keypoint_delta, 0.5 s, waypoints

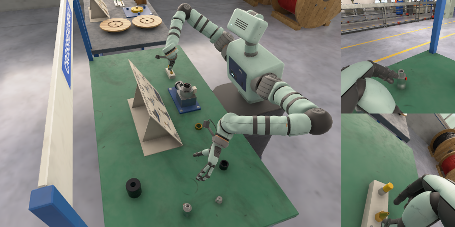R 14 778 1185, 0 100 0, 21 0 98, 17, tips 13 18 104, 13 60 106, 5 37 63. L 110 723 428, -67 75 -4, -7 -1 100, 81, tips 12 11 103, 18 -89 104, 3 -89 105. Base. Camera 849, 1 71 70, 100 -1 0

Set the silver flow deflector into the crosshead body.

R500500500499500495501500504t500500500i500500500m500500500 L486552368495492503489491503t500499500i500500500m500500500 B500500500
